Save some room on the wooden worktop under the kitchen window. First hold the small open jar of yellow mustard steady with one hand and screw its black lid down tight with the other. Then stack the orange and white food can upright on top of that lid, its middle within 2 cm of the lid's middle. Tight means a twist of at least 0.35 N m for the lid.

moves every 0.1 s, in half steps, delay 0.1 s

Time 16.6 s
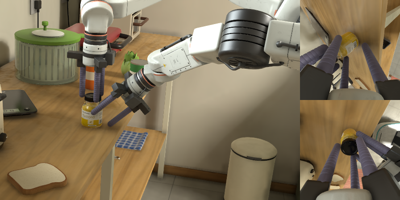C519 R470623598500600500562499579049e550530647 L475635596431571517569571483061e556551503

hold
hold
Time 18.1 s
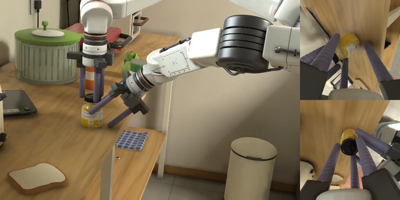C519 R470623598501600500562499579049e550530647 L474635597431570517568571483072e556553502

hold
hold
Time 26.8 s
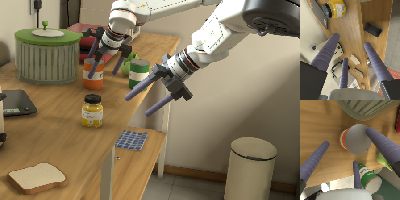C519 R464627683467586539443449565106e578542677 L500611564431571517568571482074e559525465

R498512507
R501502502
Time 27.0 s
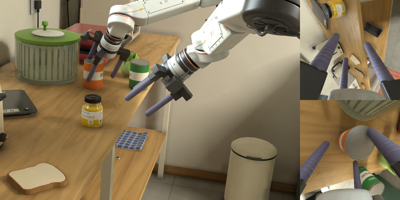C519 R463629685467586539443449565106e577543676 L500611564431571517568571482074e559524465

hold
hold
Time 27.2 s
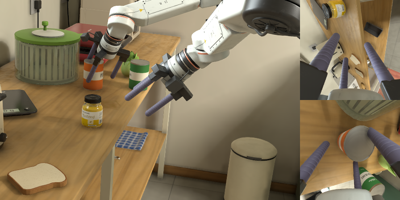C519 R463630685467586539443449565106e577543676 L500611564431571517568571482074e559524465

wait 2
R502496499500500500465
hold
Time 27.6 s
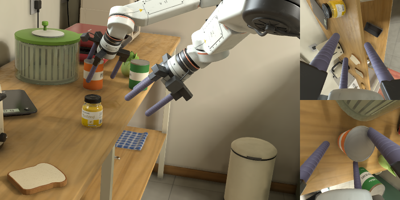C519 R463630685467586539443449565106e577543676 L500611564431571517568571482074e559525465

hold
hold
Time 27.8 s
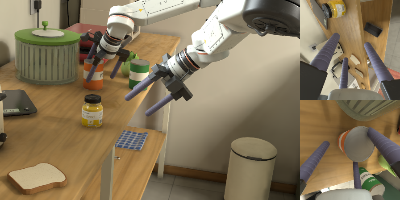C519 R463630685467586539443449565087e577543676 L500611564431571517568571482074e559525465

hold
R504494499
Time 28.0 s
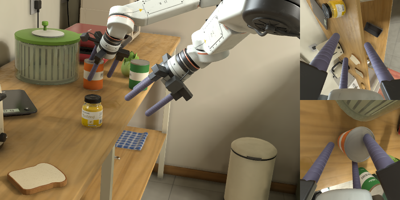C519 R463630685467586539443449565081e577543676 L500611564431571517568571482074e559525465

R504486492
R504472483
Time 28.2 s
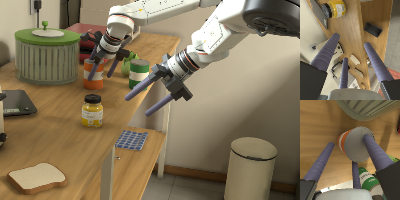C519 R463629684467586539443449565080e577543676 L500611564431571517568571482074e559525465

R506450466
R510436447
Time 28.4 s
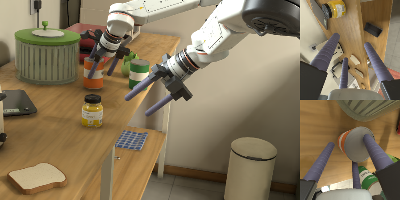C519 R464625681467586538443449565080e578541676 L500611564431571517568571482074e559524465

R512434425
R514440412
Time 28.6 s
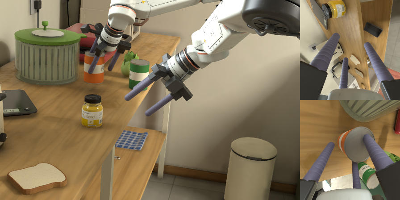C519 R465618673467586538443449565080e578539676 L500611564431571517568571482074e559524465

R513446403
R513452399
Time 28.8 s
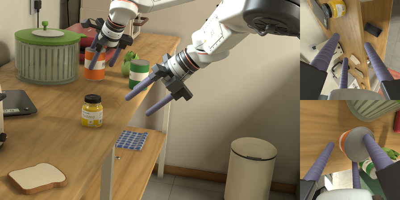C519 R466612663467586539443449565080e577536675 L500611564431571517568571482074e559524465

R514452394
R516454394501498502500
